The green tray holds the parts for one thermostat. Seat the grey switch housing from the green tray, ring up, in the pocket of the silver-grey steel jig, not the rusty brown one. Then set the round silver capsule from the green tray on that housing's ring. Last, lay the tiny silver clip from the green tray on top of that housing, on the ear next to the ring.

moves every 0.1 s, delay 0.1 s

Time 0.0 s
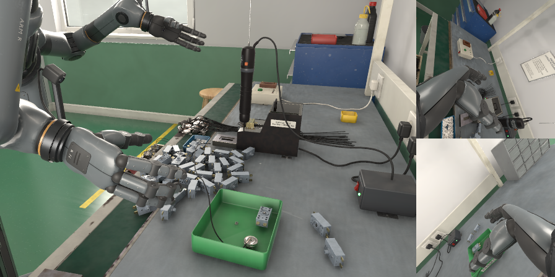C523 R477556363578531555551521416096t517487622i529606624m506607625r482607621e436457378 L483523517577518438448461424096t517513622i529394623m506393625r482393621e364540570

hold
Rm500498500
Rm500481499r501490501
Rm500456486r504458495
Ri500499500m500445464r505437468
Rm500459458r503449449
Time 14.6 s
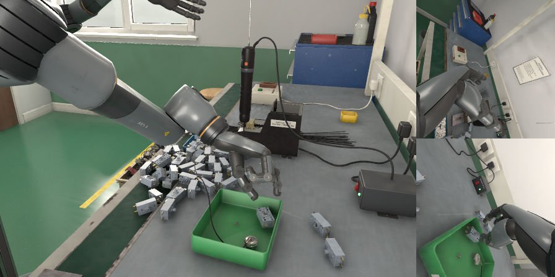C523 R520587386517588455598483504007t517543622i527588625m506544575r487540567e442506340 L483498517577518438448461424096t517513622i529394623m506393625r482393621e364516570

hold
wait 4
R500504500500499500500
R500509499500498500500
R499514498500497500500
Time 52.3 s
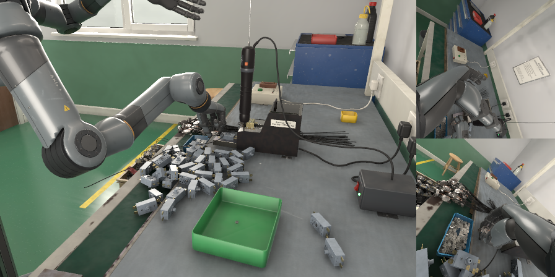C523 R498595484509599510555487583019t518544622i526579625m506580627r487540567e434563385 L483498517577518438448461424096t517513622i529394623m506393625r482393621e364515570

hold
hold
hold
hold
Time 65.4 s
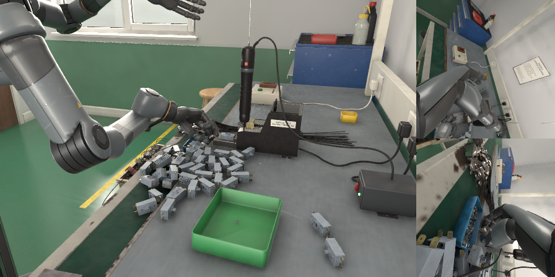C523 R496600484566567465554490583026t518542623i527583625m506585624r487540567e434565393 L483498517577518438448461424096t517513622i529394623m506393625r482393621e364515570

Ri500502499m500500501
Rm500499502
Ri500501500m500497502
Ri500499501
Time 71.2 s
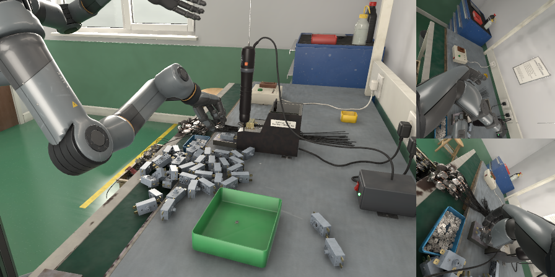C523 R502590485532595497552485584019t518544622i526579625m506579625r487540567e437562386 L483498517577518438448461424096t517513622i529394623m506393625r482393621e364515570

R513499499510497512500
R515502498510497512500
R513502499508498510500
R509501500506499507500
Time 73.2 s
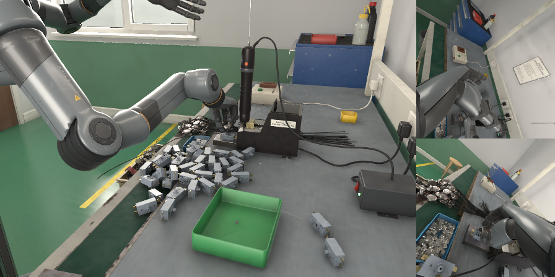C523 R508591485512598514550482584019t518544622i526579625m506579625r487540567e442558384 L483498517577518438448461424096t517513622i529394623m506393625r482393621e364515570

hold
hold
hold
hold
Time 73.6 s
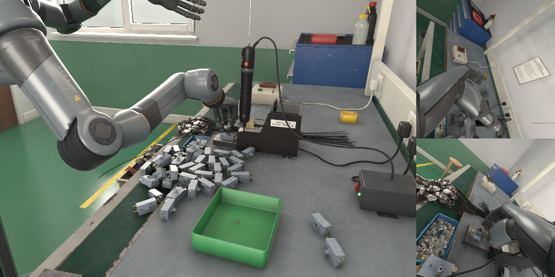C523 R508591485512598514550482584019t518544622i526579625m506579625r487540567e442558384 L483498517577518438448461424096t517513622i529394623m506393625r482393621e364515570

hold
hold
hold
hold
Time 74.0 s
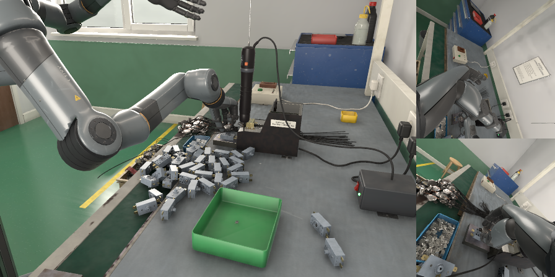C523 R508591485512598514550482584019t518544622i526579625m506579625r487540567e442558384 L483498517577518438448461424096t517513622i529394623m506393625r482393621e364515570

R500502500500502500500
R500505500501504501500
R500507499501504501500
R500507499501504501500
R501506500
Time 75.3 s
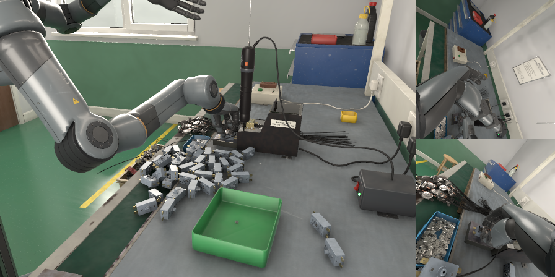C523 R509595485511598514556482581019t518544622i526579625m506579625r487540567e440560385 L483498517577518438448461424096t517513622i529394623m506393625r482393621e364515570

hold
hold
R500501500
R501502501
R501502501
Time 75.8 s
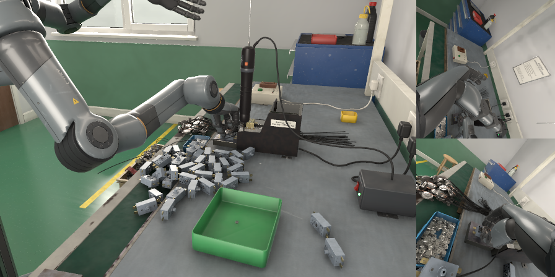C523 R509595485512598515556481581019t518544622i526579625m506579625r487540567e440560386 L483498517577518438448461424096t517513622i529394623m506393625r482393621e364515570

Rt500500499m500493499
Rt500501499i500498499
hold
Rt500505498
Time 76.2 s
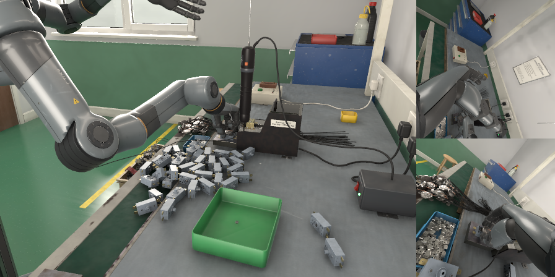C523 R509595486512598515556481581020t518542622i526578625m506578625r487540567e440560386 L483498517577518438448461424096t517513622i529394623m506393625r482393621e364515570

Rt500508497i500501500
Rt501510496i500501501
hold
hold
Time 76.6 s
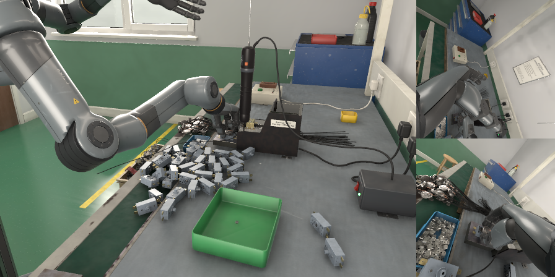C523 R509595486512598514556481581019t518543622i526579625m506579625r487540567e440560386 L483498517577518438448461424096t517513622i529394623m506393625r482393621e364515570

R500501500
R501502501
Rt500501501
Rt500503500
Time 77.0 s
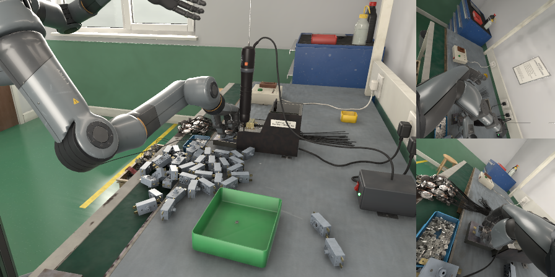C523 R509596486512598515556481581019t518544621i526579625m506579625r487540567e440560386 L483498517577518438448461424096t517513622i529394623m506393625r482393621e364515570

Rt500505499
Rt500508497
Rt499507497
Rt498507497m500493499
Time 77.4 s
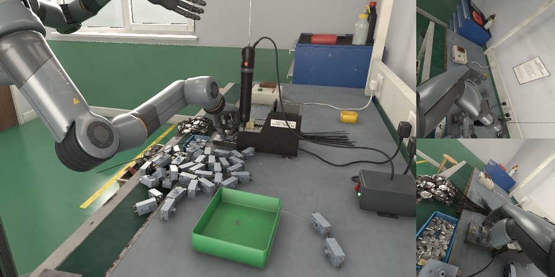C523 R509596486512598515556481581019t518543622i526579625m506579625r487540567e440560386 L483498517577518438448461424096t517513622i529394623m506393625r482393621e364515570

hold
hold
hold
hold
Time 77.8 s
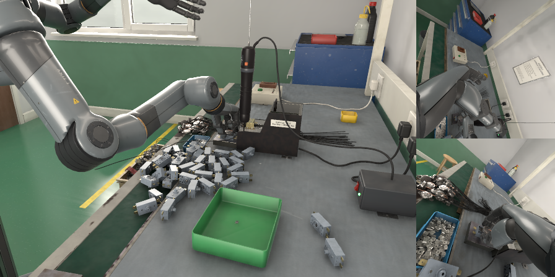C523 R509596486512598515556481581019t517543622i526579625m506579625r487540567e440560386 L483498517577518438448461424096t517513622i529394623m506393625r482393621e364515570

hold
hold
hold
hold
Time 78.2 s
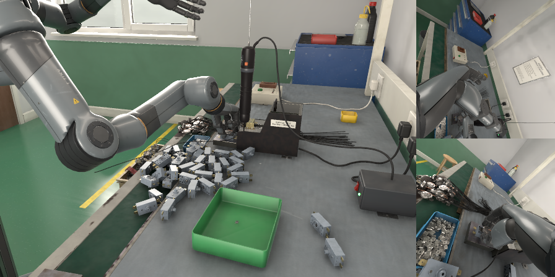C523 R509596486512598515556481581019t517543622i526579625m506579625r487540567e440560386 L483498517577518438448461424096t517513622i529394623m506393625r482393621e364515570

hold
R501501501
hold
R500501501
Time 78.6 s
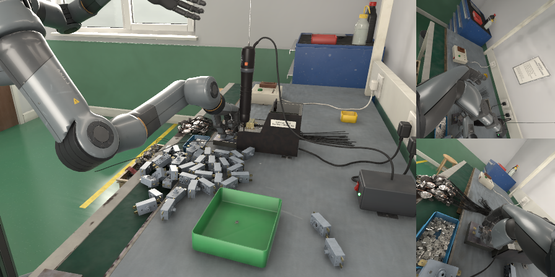C523 R509596486512598515556481581020t517543622i526579625m506579625r487540567e440560386 L483498517577518438448461424096t517513622i529394623m506393625r482393621e364515570

R498501501
R497501499
R498501498
R500501497
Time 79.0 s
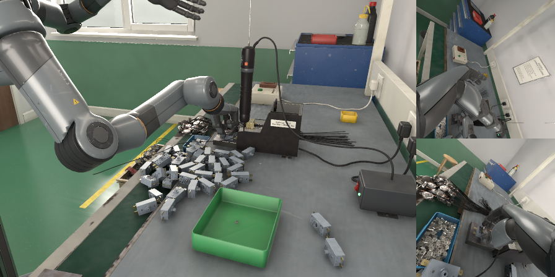C523 R509596486512598515556481581019t516543622i526579625m506579625r487540567e440560386 L483498517577518438448461424096t517513622i529394623m506393625r482393621e364515570

R502501497
R503501498
R504501499
R503501501
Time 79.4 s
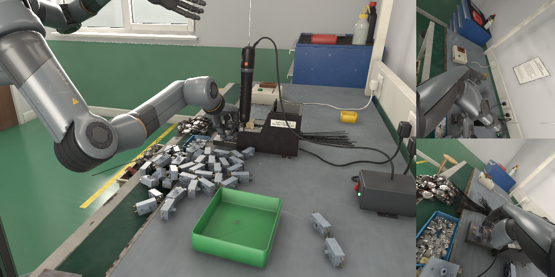C523 R509596485512598515556481581020t516543622i526579625m506579625r487540567e440560385 L483498517577518438448461424096t517513622i529394623m506393625r482393621e364515570

R502501502
R500501501
R499501500
hold
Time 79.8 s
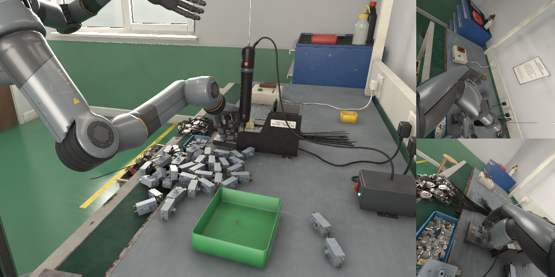C523 R510596486512598515556481581019t516543622i526579625m506579625r487540567e440560386 L483498517577518438448461424096t517513622i529394623m506393625r482393621e364515570

R499501500
hold
hold
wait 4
Rt502493502i501509500m500507500
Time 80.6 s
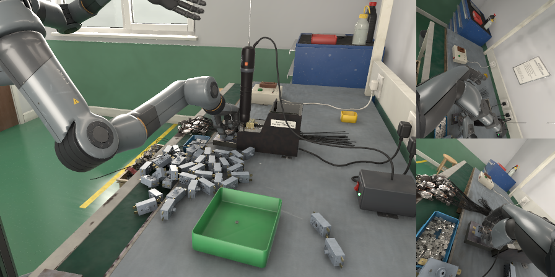C523 R509596486512598515556481581019t516543622i526579625m506579625r487540567e440560386 L483498517577518438448461424096t517513622i529394623m506393625r482393621e364515570

Rt503489503
Rt503486504i501509500m500508501
Rt500497501i500503500m500506500
Rt498504499i500499500m500502500
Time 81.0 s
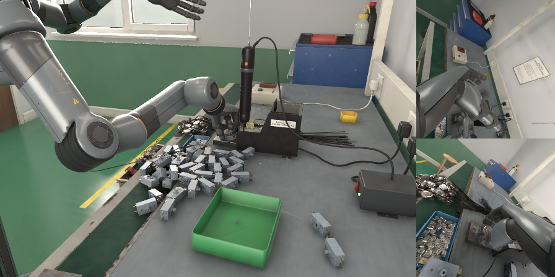C523 R509596486512598515556482581038t519533625i527589625m506586625r487540567e440560386 L483498517577518438448461424096t517513622i529394623m506393625r482393621e364515570

Rt496510497
Rt498508498
Rt500504499
Rt501500500
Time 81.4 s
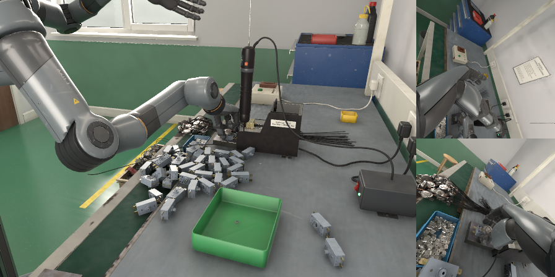C523 R509596486511598514556482581029t516542623i527587625m506588625r487540567e440560386 L483498517577518438448461424096t517513622i529394623m506393625r482393621e364515570

Rt501499500
Rt501499500
hold
Rm500500499
R499500499
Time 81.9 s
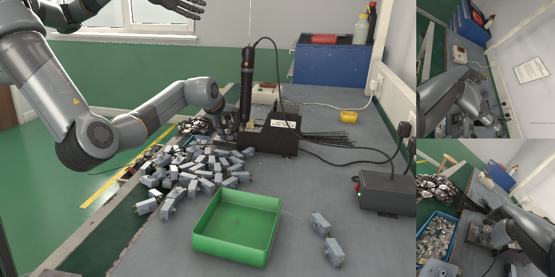C523 R509596486511598514556482581030t517541623i527587625m506588625r487540567e440560386 L483498517577518438448461424096t517513622i529394623m506393625r482393621e364515570

R498499497
R498497497
R499494498
R499492499
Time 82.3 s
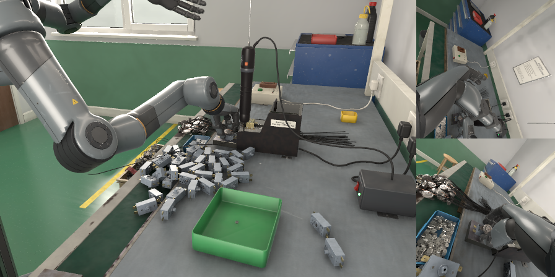C523 R509595485512598514556482581030t517541623i527587625m506587624r487540567e440560385 L483498517577518438448461424096t517513622i529394623m506393625r482393621e364515570

R499490500
R497486501
R494482501
R491479501
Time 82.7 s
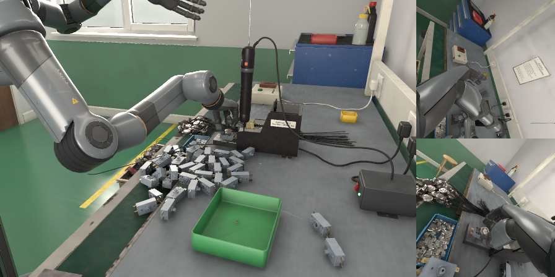C523 R508591485511598514556482581030t517541623i527587625m506587624r487540567e440560384 L483498517577518438448461424096t517513622i529394623m506393625r482393621e364515570

R490478501
R491482501
R494488501
R497494501
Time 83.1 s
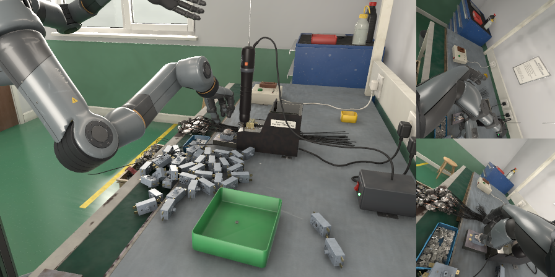C523 R504582485512598514556482581030t517541623i527587625m506587624r487540567e440559383 L483498517577518438448461424096t517513622i529394623m506393625r482393621e364515570

hold
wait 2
Rt500499501i500501500m500499500
Rt500488503i501506500m500489498
Rt499469503i501512500m500468482
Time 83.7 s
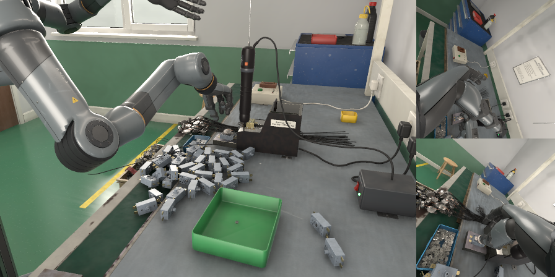C523 R503581485512598514556482581031t517540623i527588625m506587624r487540567e441559384 L483498517577518438448461424096t517513622i529394623m506393625r482393621e364515570

Rt500455500i502515499m500461464
Rt500459496i501512498m500471460
hold
Rm500497489
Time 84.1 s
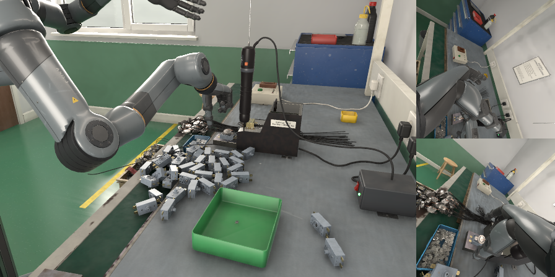C523 R503581485512598514556482581064t517494624i529604624m506545585r487540567e441559384 L483498517577518438448461424096t517513622i529394623m506393625r482393621e364515570

Rm500499494
Rm500500495
hold
hold
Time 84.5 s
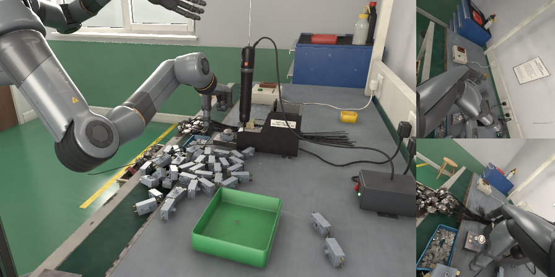C523 R503581485512598514556482581070t517487622i529603624m506544575r487540567e441559384 L483498517577518438448461424096t517513622i529394623m506393625r482393621e364515570

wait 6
R499499499t500502501i500499500
R497497496t500512502i499494501
R493494493t500516500i499490500
R486488486t500515497i499491499
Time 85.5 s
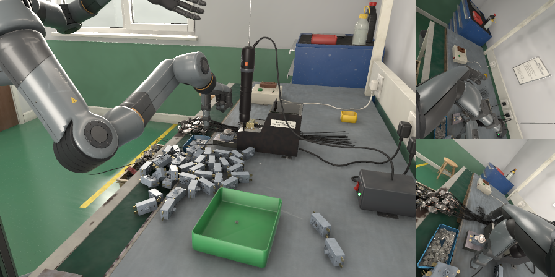C523 R502580484512598514556481581055t517498624i528595627m506544575r487540567e440559382 L483498517577518438448461424096t517513622i529394623m506393625r482393621e364515570

R481483478500501499500t500511491
R481481468499508496500t500512485i499493492
R485483462497515493500t500511488i499489486
R490488460496520491500t500510493i499489486e472505481
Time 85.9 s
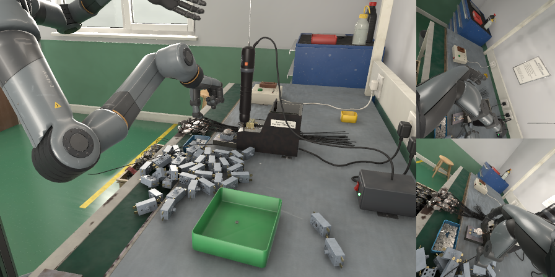C523 R495572471519598511563479575032t517515610i527582618m506544575r487540567e431560373 L483498517576518438448461424096t517513622i529394623m506393625r482393621e364515570

R495492461496524489500t500510498i499491491e471506486
R499495462496525488500t500512499i499490496
R500495463495525488500i499491499
R500495463495525487500t501502500i500497500
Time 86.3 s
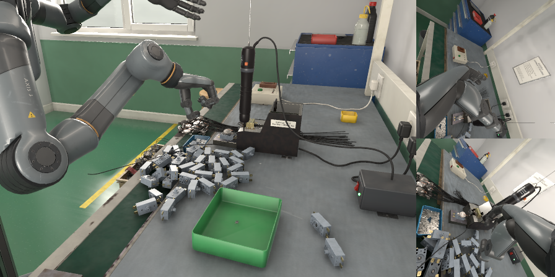C523 R494569454536593496582471550013t517527608i526569609m506544575r487540567e419563368 L483498517576518438448461424096t517513622i529394623m506393625r482393621e364515570

R500496463495526487500t501497499i500499499m500500498r500500498
R502498461496526490500t500494500i500498500m500500499r500500499
R505501458498527493500t499500500i500495500m500500501e487503501
R510507453501527498500t500503501m500500501r500500501e488503502
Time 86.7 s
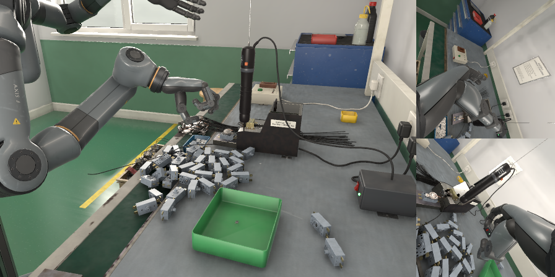C523 R495567439544587479589460522015t518524607i526567609m506544574r487540566e413564368 L483498517577518438448461424096t517513622i529394623m506393625r482393621e364515570

R514513450505526505500t500504500i500496500e488504504
R517518449509524511500t500504500i500498500e490505507
R519521449511522513500t500500499e494505509
R519523449512521514500t501502499i500497499m500500497r500500498e498505510
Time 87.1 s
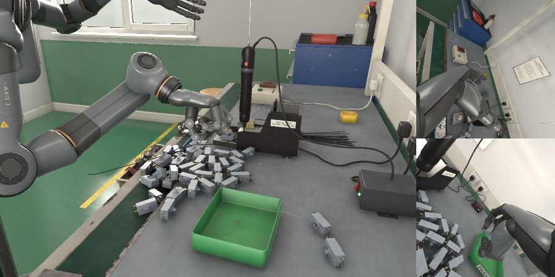C523 R500573417527593474594469485009t517528608i525563609m506544575r487540567e408565370 L483498517577518438448461424096t517513622i529394623m506393625r482393621e364515570

R519523450513520514500t500499500i500500501m500501500r500501500e503504511
R519524450512519514500t500501500i500498500m500500499r500500499e507503510
R518525452511517512500i500501501m500500502r500500501e509502507
R513526460507511508500i500501500
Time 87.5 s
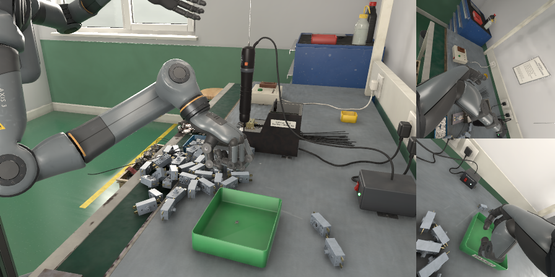C523 R508585394499599490588496452007t518529607i525561609m506544574r487540566e409567374 L483498517577518438448461424096t517513622i529394623m506393625r482393621e364515570

R507525470
R503519479500501501500
R501512488
R501506495
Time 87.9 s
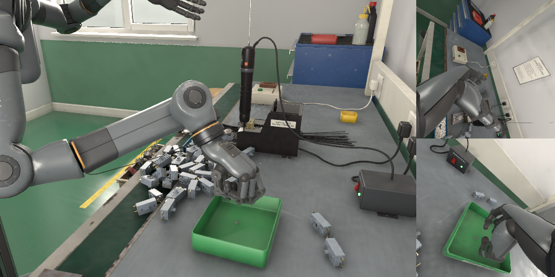C523 R510593385495600493586501449008t518529607i525563609m506544575r487540567e408567373 L483498517577518438448461424096t517513622i529394623m506393625r482393621e364515570

hold
hold
hold
R500504499502500499500
R500510499503500498500
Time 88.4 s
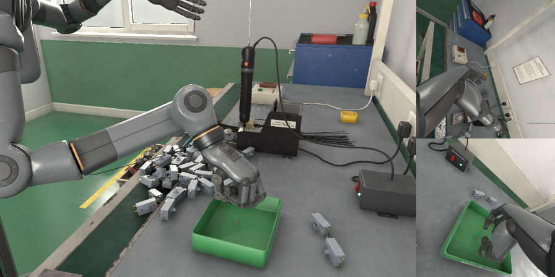C523 R510594384495600492586500449008t518529607i525563609m506544575r487540567e408567373 L483498517577518438448461424096t517513622i529394623m506393625r482393621e364515570

R500516499504501497500
R500519499505501497500
R500516499504500498500
R500512500
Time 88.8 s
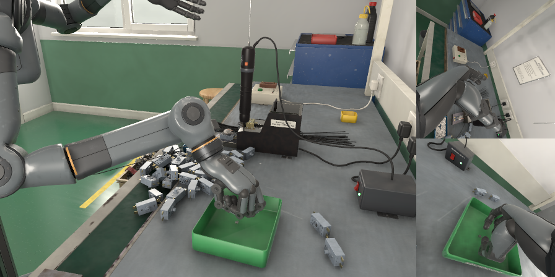C523 R510600384499600498585500448008t518529607i525563609m506544575r487540567e404567373 L483498517577518438448461424096t517513622i529394623m506393625r482393621e364515570

R500509500501500499500
R500507500
R500504500
hold
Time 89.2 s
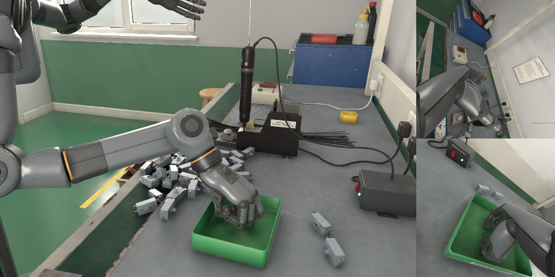C523 R511604384500600500586500448008t518529607i525563609m506544575r487540567e402568374 L483498517577518438448461424096t517513622i529394623m506393625r482393621e364515570

hold
R500501500
hold
R499501500
Ri500501500
hold
R500501499
Rt500502501i500498501
Rt500504501i500496501
R500501500i500496500
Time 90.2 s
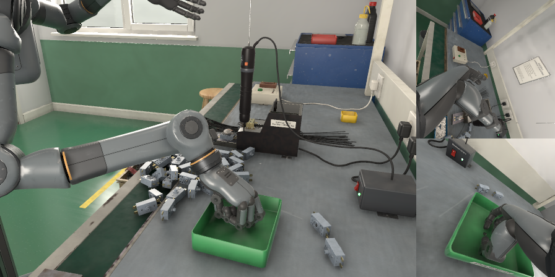C523 R511605384500600500586500448006t518530607i525562609m506544575r487540567e402568374 L483498517577518438448461424096t517513622i529394623m506393625r482393621e364515570

Rt500503500i500495500
Rt500502500i500495500
Rt500502500i500495500
Rt500503500i500495500
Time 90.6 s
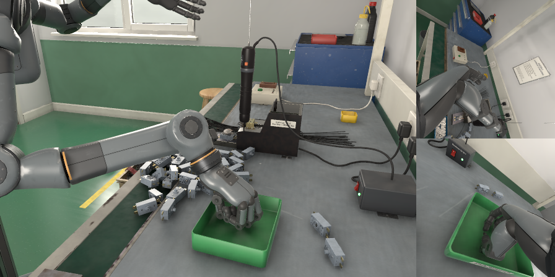C523 R510605384500600500586500448000t518534607i525556609m506544575r487540567e402568374 L483498517577518438448461424096t517513622i529394623m506393625r482393621e364515570

Rt500503500i500495500
Rt500503500
Rt500499500i500499500
Rt500502499i500498498m500500498r500500499
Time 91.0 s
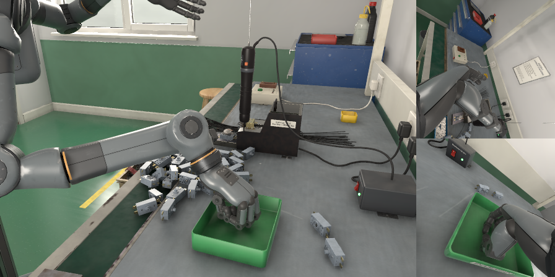C523 R511605384500600500586500448000t518536608i524552609m506544575r487540567e402568374 L483498517577518438448461424096t517513622i529394623m506393625r482393621e364515570

Rt500503498i500497497m500500497r500500497
Rt500504499i500496498m500500497
Rm500500497r500500497
Rm500500497r500500497
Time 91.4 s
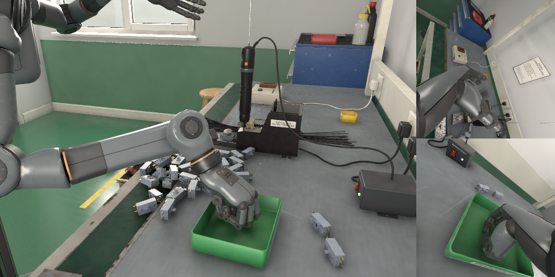C523 R510605384500600500586500448000t518536607i524552609m506544572r487540564e402568374 L483498517577518438448461424096t517513622i529394623m506393625r482393621e364515570

hold
Rm500500497r500500497
R500501500
R500498500m500500497r500501498
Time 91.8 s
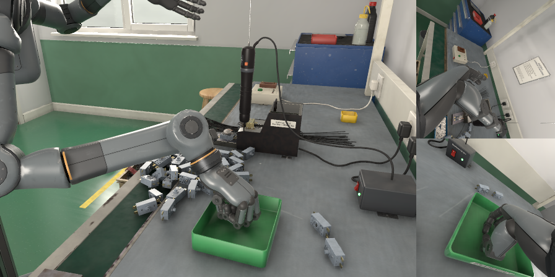C523 R511605384500600500586500448000t518536607i524552609m506544569r487540560e402568374 L483498517577518438448461424096t517513622i529394623m506393625r482393621e364515570

R500494500
R501491500
R500489500t501504498m500500498r500501499
R500487500
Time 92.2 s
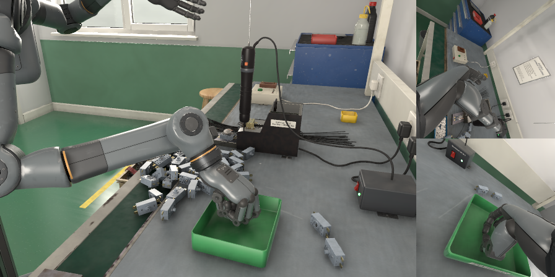C523 R511602384500600500586500448000t517536608i524552609m506544566r487541559e403568374 L483498517577518438448461424096t517513622i529394623m506393625r482393621e364515570

R500487500e504498496
R501485500
R500485500
R500486499
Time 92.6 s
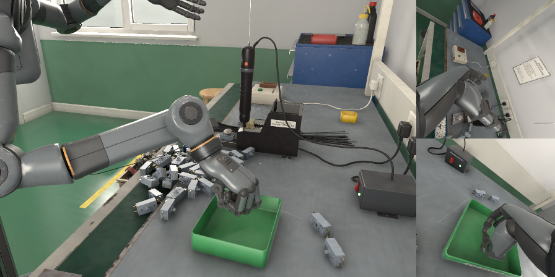C523 R511596384500600500586500448000t517536608i524552609m506544565r487542558e404567372 L483498517577518438448461424096t517513622i529394623m506393625r482393621e364515570

R500490500
R500494500
hold
hold
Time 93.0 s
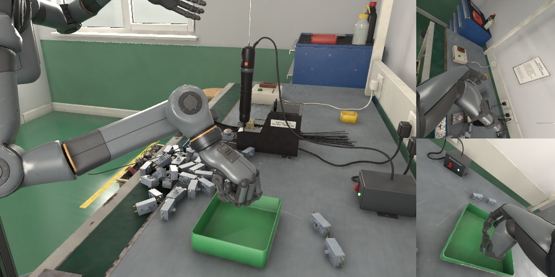C523 R510592383500600500586500448000t517536608i524552609m506544565r487542558e405567372 L483498517577518438448461424096t517513622i529394623m506393625r482393621e364515570

hold
R499496503
R498491507
R495483515499500500500
R493477523497498499500
